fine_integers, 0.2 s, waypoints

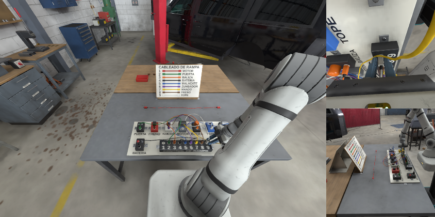R 342 -151 907, -1 55 -84, -100 0 1, 18. Base. Head 0 46. Camera 4 150 1561, 70 0 -72, 0 -100 0
34241,-15083,90724,-18956,18970,5709,1776,0,0,0,-14,8008

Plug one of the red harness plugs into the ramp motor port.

34250,-15486,91203,-18943,18964,5721,2776,3,2,-2,-12,8000
